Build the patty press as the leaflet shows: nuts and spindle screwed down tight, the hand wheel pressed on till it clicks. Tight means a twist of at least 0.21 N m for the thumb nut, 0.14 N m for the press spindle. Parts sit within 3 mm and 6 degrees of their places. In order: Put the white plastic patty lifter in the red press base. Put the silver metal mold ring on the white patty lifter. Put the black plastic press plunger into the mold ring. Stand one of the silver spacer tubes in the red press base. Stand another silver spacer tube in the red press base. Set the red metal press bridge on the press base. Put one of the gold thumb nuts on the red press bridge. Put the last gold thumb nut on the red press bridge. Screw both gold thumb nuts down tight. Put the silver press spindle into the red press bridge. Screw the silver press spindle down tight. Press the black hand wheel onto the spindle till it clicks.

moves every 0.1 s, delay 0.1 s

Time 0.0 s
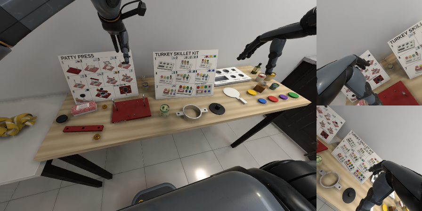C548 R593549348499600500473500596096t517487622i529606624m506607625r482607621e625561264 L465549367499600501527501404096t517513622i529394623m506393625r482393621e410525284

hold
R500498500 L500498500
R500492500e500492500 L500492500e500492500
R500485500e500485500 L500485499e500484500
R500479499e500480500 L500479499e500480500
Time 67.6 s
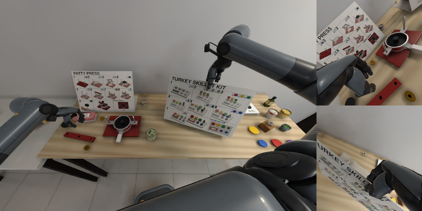C548 R570587362483588455529548583000t517538623i524552624m506551623r486543556e617547287 L385631332496598482468481407023t517473623i525433624m506433624r487460566e380582230

R518499484500504500500e505476475
R513500487e506501484
R513500488499502500500
R517499487499504500500
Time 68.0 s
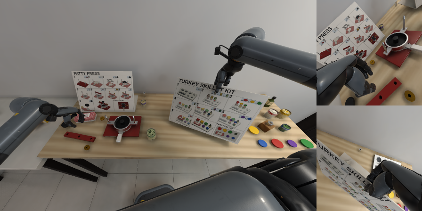C548 R578587355481588456533548581000t517538623i524552624m506551623r486543556e622543275 L385631332496598482468481407023t517473623i525433624m506433624r487460566e380582230

R522498484500505500500e508528484
R524498480500505499500
R525498478499505499500
R520504483499504500500
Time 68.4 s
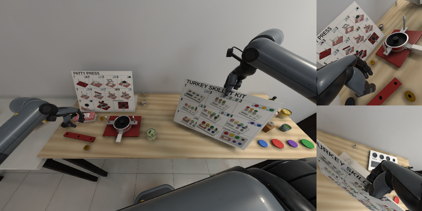C548 R587587348478588458539548579000t517538623i524552624m506551623r486543556e624552269 L385631332496598482468481407023t517473623i525433624m506433624r487460566e380582230

R512515490
R505520496
R501518499
R500512500
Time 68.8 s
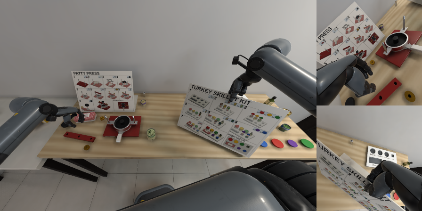C548 R592594344477587457541548577000t517538623i524552624m506551623r486543556e625561262 L385631332496598482468481407023t517473623i525433624m506433624r487460566e380582230

hold
R499500499
hold
Rt505528486i499484492m500489493
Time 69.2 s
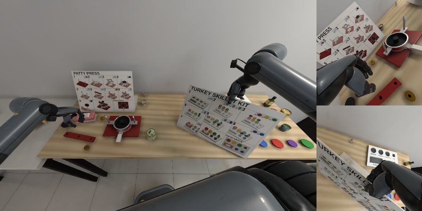C548 R592596344477587457541548577000t517538623i524552624m506551623r486543556e625562262 L385631332496598482468481407023t517473623i525433624m506433624r487460566e380582230

R500500501
R500503500
R500505500
R500505499
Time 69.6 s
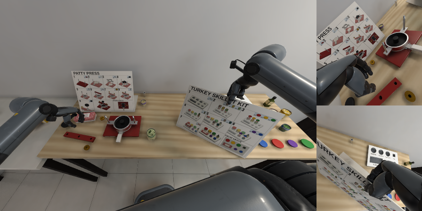C548 R592597344477587457541548577000t517538623i524552623m506551623r486543556e625562262 L385631332496598482468481407023t517473623i525433624m506433624r487460566e380582230

R501504501
R503505505
R504506508
R504507508
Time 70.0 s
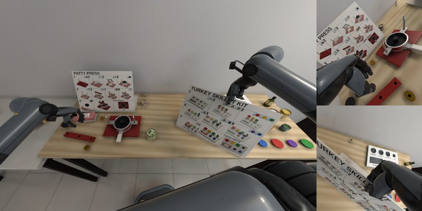C548 R593599347477588458541548577000t517538622i524552623m506551623r486543556e625561264 L385631332496598482468481407023t517473623i525433624m506433624r487460566e380582230

R504506508
R504505507
R504505508
R504505508e500492503
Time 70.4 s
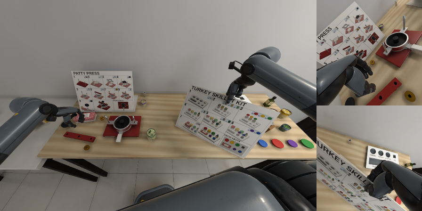C548 R595601350477587457541549577000t517538622i524552623m506551623r486543556e625559266 L385631332496598482468481407023t517473623i525433624m506433624r487460566e380582230

R504504506e500492502
R502501503e500499500
hold
hold
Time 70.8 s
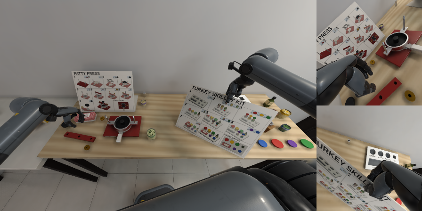C548 R596602352477587457541549577000t517538622i524552623m506551623r486543556e625558267 L385631332496598482468481407023t517473623i525433624m506433624r487460566e380582230

hold
hold
R500500500
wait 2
Rt503518493i499490496m500493496
Rt500503499i500498499m500499499
Rt500499500i500501500m500501500
Rt500499500i500501500m500501500
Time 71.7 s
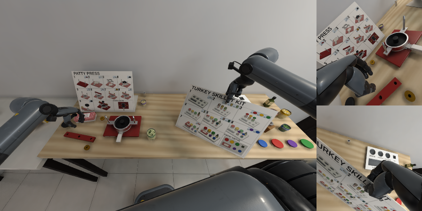C548 R596602352477587457541549577000t517537623i524553624m506552623r486543556e625558267 L385631332496598482468481407023t517473623i525433624m506433624r487460566e380582230

Rt500499500i500502500m500502500
Rt500498500i500503500m500503500
Rt500493500i501509500m500509500r500499503
Rt500486500i501515501m500515501r500498506
Rt500483500i502518501m500519501r500497507
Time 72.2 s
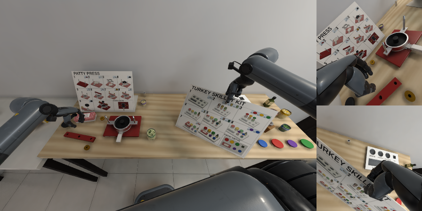C548 R596602352477587457541549577007t517533623i524557624m506557623r486543557e625558267 L385631332496598482468481407023t517473623i525433624m506433624r487460566e380582230

Rt500484500i502518500m500518501r500499506
R500500500i501512500r500500504
Rr500500503
hold
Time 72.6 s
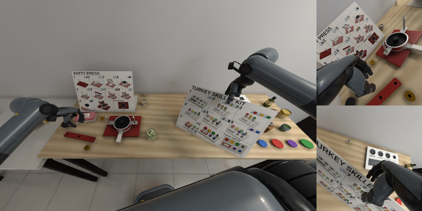C548 R596602352477587457541549577048t517514623i526579624m506579624r487541565e625558267 L385631332496598482468481407023t517473623i525433624m506433624r487460566e380582230

hold
hold
hold
R505484508
R509467516
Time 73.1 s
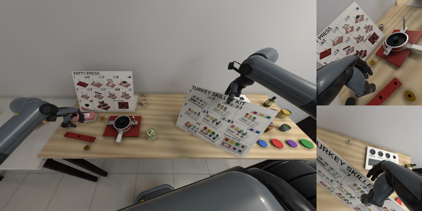C548 R597599354477587457541549577050t517513623i527580625m506580624r487540566e625557268 L385631332496598482468481407023t517473623i525433624m506433624r487460566e380582230

R510461519
R509463518
R506477511
R502492503
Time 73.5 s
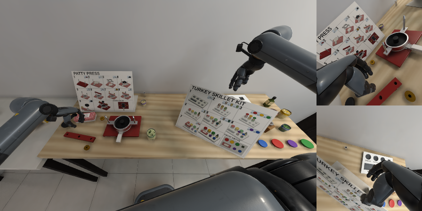C548 R600585360477587457541549577050t517513623i527580625m506580624r487540566e623549273 L385631332496598482468481407023t517473623i525433624m506433624r487460566e380582230

hold
R501500499
R501498500 L500497499
R500486500 L502486494
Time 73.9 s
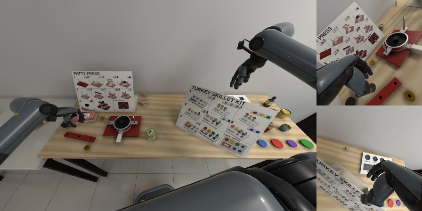C548 R601584361477587457541549577050t517513623i527580625m506580624r487540566e622547274 L385630332496598482468481407023t517473623i525433624m506433624r487460566e380582230

R499472500 L503473487
R499468499 L505460480
R500473499 L506453476
R501484499 L507450476
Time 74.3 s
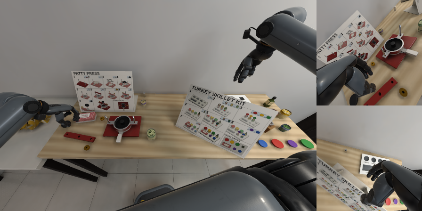C548 R600574361477587457541548577050t517513623i527580625m506580624r487540566e622543275 L387617326496598482468482407023t517473623i525433624m506433624r487460566e378577225

R501495500500501500500 L507449477
L507450477
L507452477
L505461481
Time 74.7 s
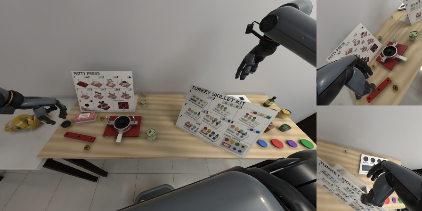C548 R600571361476587458541549577050t517513623i527580625m506580624r487540566e621541276 L390596315496598482468482407023t517473623i525433624m506433624r487460566e375566216

L503472486
L501485492
hold
hold
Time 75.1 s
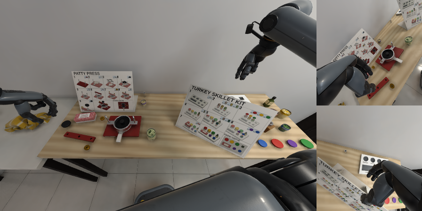C548 R600571361476587458541548577050t517513623i527580625m506580624r487540566e621541276 L391585310496598482468482407023t517473623i525433624m506433624r487460566e375562213

L500500501
hold
B500500496
B500500489
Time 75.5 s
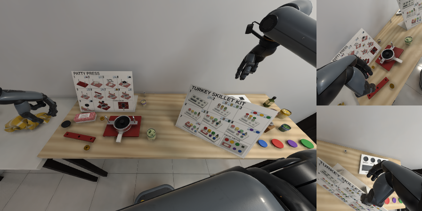C548 R600571361476587458541548577050t517513623i527580625m506580624r487540566e621541276 L391585311496598482468481407023t517473623i525433624m506433624r487460566e375562213

B500500480
R501500500 B500500471
L502500501 B500500464
R502500499 B500500458
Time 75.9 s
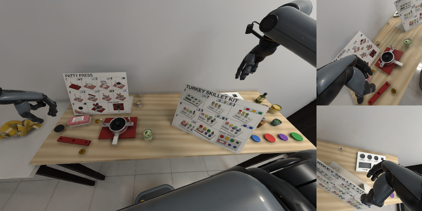C548 R601571361477588458542548577050t517513623i527580625m506580624r487540566e621541278 L391585311496598482468481407023t517473623i525433624m506433624r487460566e375562211

L501499500 B500500451
B500500445
L500499500500501500500 B500500440
R501500500 L501500500 B500500435
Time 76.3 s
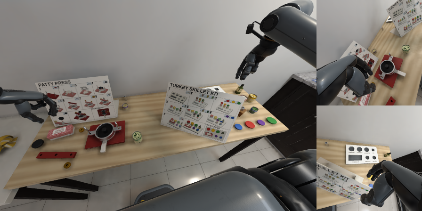C548 R601571360476587458541548577050t517513623i527580625m506580624r487540566e621542276 L391585311496598482468481407023t517473623i525433624m506433624r487460566e375562214

B500500429
R501500499 L501500500 B500500425
R501500499 B500500422
B500500420
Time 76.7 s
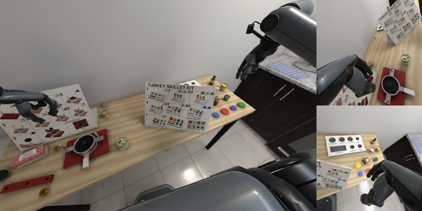C548 R601571360476587458542549577050t517513623i527580625m506580624r487540566e620542279 L391585311496598482467481407023t517473623i525433624m506433624r487460566e375562210

B500500418
L500500500 B500500416
B500500416
B500500417
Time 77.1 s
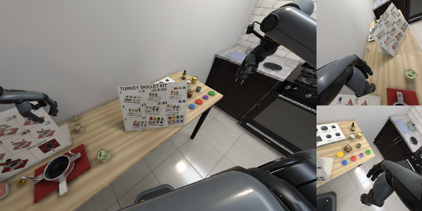C548 R601571360476587458541549577050t517513623i527580625m506580624r487540566e619542279 L391585311496598482468481407023t517473623i525433624m506433624r487460566e375562209

B500500419
R500500499 B500500421
B500500424
B500500427
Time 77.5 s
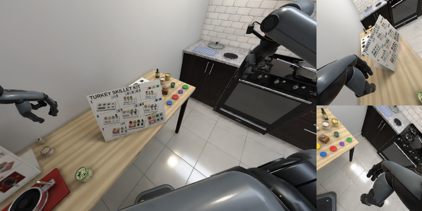C548 R601571360476587458541549577050t517513623i527580625m506580624r487540566e619542279 L391585311496598481468481407023t517473623i525433624m506433624r487460566e375562210

B500500432
B500500437
B500500443
R499500500 L499500499 B500500449
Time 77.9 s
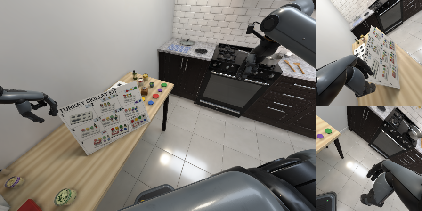C548 R601571360476587458541549577050t517513623i527580625m506580624r487540566e621542276 L391585311496598481468481407023t517473623i525433624m506433624r487460566e375562214

B500500456
R499499500 L499500499 B500500463
R499499500 B500500470
B500500477
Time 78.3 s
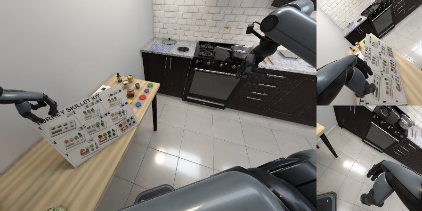C548 R601571360476587458541548577050t517513623i527580625m506580624r487540566e620542277 L391585311496598481468481407023t517473623i525433624m506433624r487460566e375562212

R499500500 L499500499 B500500485
R498500501 L499500499500499500500 B500500493
hold
R499499500
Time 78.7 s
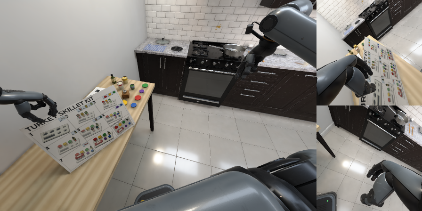C548 R600571361476587458541548577050t517513623i527580625m506580624r487540566e621541276 L391585311496598481468481407023t517473623i525433624m506433624r487460566e375562213

hold
hold
hold
L489488498502501502500t500505500i500495500m500495500
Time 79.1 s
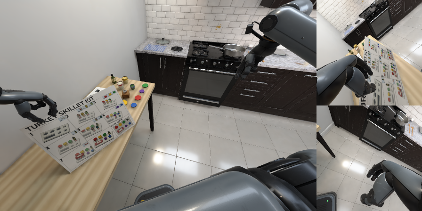C548 R600571361476587458541548577050t517513623i527580625m506580624r487540566e621541276 L391585311496598481468481407023t517473623i525433624m506433624r487460566e375562213

L474477496504503504500t500506500i501494500m500494500
L456480494506505506500
L443491494507506508500
L437503495508506509500
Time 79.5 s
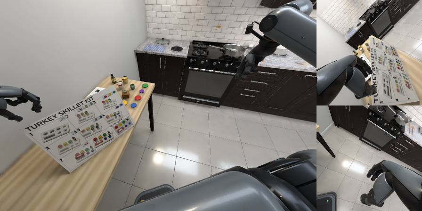C548 R600571361476587458541549577050t517513623i527580625m506580624r487540566e621541276 L377578309489599489464486408034t516479623i526428624m506428624r487460566e375562212

L437513497509506510500
L440523501509506510500
L444532504509506509500
L450541507508506508500
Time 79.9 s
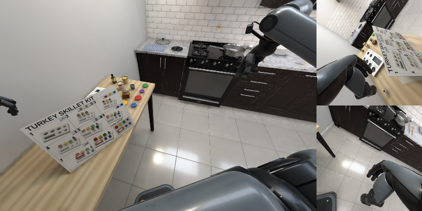C548 R600571361476587458541548577050t517513623i527580625m506580624r487540566e621541276 L350585309476597504457493410035t516479623i526427624m506428624r487460566e376568209

L457548510507505508500e504517505
L466554513507504507500
L473557516506503505500
L482560518505503504500
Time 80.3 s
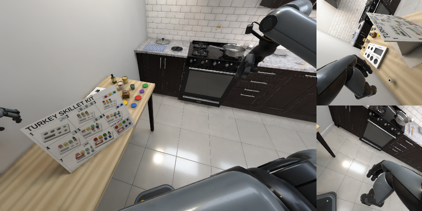C548 R600571361476588458541548577050t517513623i527580625m506580624r487540566e621541276 L332606314468593516450498413035t516479623i526427624m506427624r487460566e378576212

L489562521504502504500
L496563522503501503500
L501560522
L503549518
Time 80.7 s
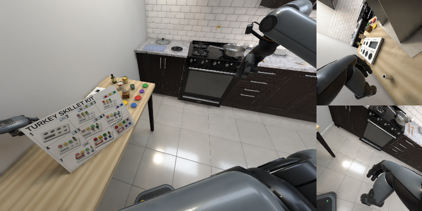C548 R600571361476588458541548577050t517513623i527580625m506580624r487540566e621541276 L327633322465591522448500415035t516479623i526427624m506427624r487460566e382587221

L504535514
L504518508
hold
hold
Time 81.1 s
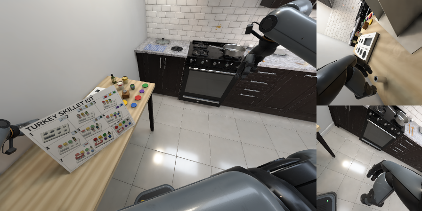C548 R600571361476587458541548577050t517513623i527580625m506580624r487540566e621541276 L328646327464591522448500415035t516479623i526427624m506427624r487460566e385592229

hold
L499510500500501501500
L499519500
L500520500
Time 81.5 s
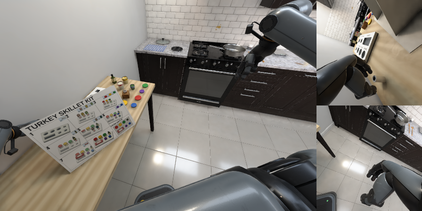C548 R600571361476587458541548577050t517513623i527580625m506580624r487540566e621541276 L328650327464591522447500415035t516479623i526427624m506427624r487460566e386593230

L500514500
L500507500
L500502500
hold
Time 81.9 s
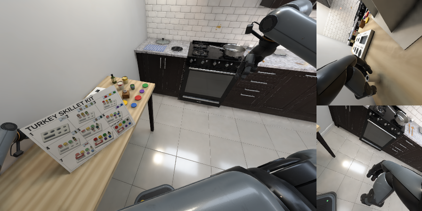C548 R600571361476587458541548577050t517513623i527580625m506580624r487540566e621541276 L328654327464591522447500415035t516479623i526427624m506427624r487460566e387594232

hold
Lt500497500i500502500m500502500
Lt500492500i499507500m500507500
Lt500488500i499511500m500511500
Lt500489500i499511500m500511500
Lt501497500i500501500m500501500
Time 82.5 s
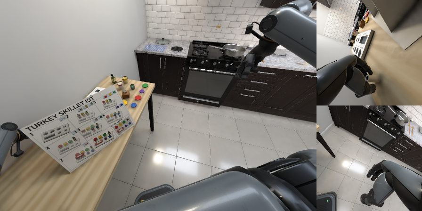C548 R600571361476587458541548577050t517513623i527580625m506580624r487540566e621541276 L328654327464590522447500415022t516473623i525434624m506434624r487460566e387594232

Lt502488496i500505498m500504498r500500498
Lt503476490i499511495m500508495r500500497
Lt503472487i499515494m500512494
Lt504476489i499517494r500500497
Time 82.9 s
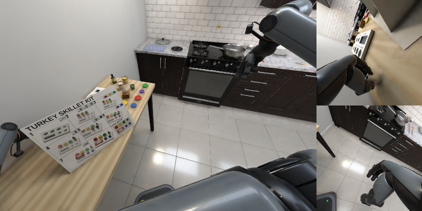C548 R600571361476587458541548577050t517513623i527580625m506580624r487540566e621541276 L328654327464590522447500415008t516463621i525435624m506442621r487460564e387594232

Lt506478491i498521493m500506499r500500497
Li498523492m500503500
Li498525492m500503500r500500497
Lt506480492i498521493
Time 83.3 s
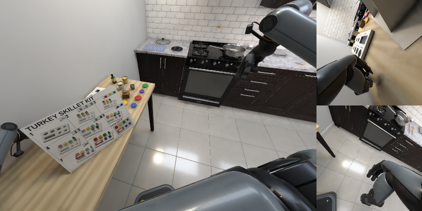C548 R600571361476587458541548577050t517513623i527580625m506580624r487540566e621541276 L328654327464590522447500415003t515461621i525434625m506448620r487460561e387594232

L499497499t506483494i498518494m500500501r500499497
L498483495t506486496i499516495m500498501
L497465491t505489496i499515495m500497501r500499498
L497450485t505492497i499513496m500496501r500499499
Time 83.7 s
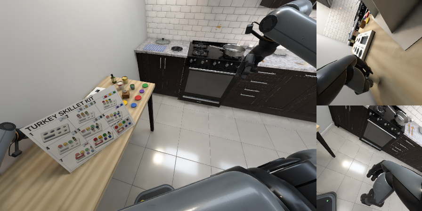C548 R600571361476587458541549577050t517513623i527580625m506580624r487540566e621541276 L328651326464590522447500415004t515461622i525434625m506447621r487459558e386593230

L498441481t504494498i499512496m500496501r500499499
L503438481i499512497r500499499
L508438484t503490497i499515495m500501500e490477474
L513438488t503487496m500504498e491476478
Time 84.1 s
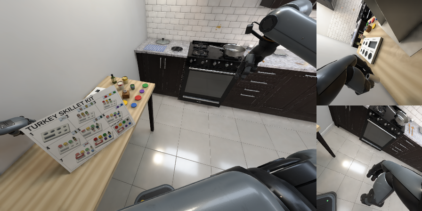C548 R600571361476587458541548577050t517513623i527580625m506580624r487540566e621541276 L328623319463590522447500415009t517464622i525436625m506443622r486458556e381584216

L520439492500500499500
L528442496t504485495i499515495m500503499
L534444500m500501500
L541450505
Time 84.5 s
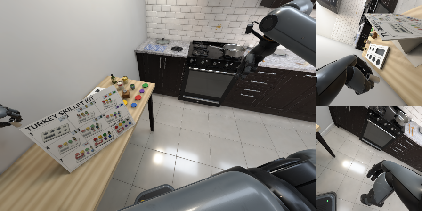C548 R600571361476587458541548577050t517513623i527580625m506580624r487540566e621541276 L338597316463590522447500415007t516465623i525436625m506446621r486457556e378575209

L546456510500501499500t504486496i499514496m500500501
L550462514
L554467517t504488496i499513496m500499500
L556474520t504490497i499511497m500499500
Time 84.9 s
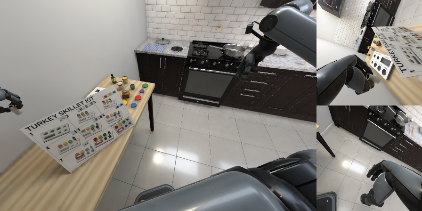C548 R600571361476587458541548577050t517513623i527580625m506580624r487540566e621541276 L359579321464590522447500415007t516464623i525436625m506446622r486457556e376569212

L555479521t503492498i499510497m500498501
L545486518t503493498m500498501
L533492514i499510497e497488513
L517497508t503494498i499509497
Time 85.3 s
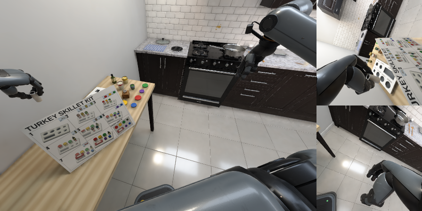C548 R600571361476587458541548577050t517513623i527580625m506580624r487540566e621541276 L380571329463590522448499415009t517465623i525436625m506444623r486457556e374562219

hold
Li499510497
Lt502490497i499510497m500501499
Lt502488497i499511497m500502499
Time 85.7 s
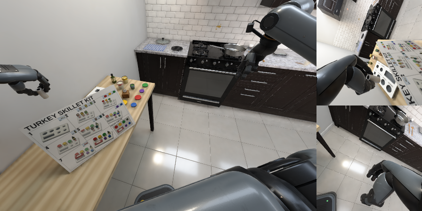C548 R600570361476588458541548577050t517513623i527580625m506580624r487540566e621541276 L383570330463590522447500415010t517467623i525437625m506444623r486457556e374561219

Lt502487496 B500500503
Li499512496m500502499 B500500508
L500499500i499513496 B500500516
Lt503489497i499511496m500501500 B500500523
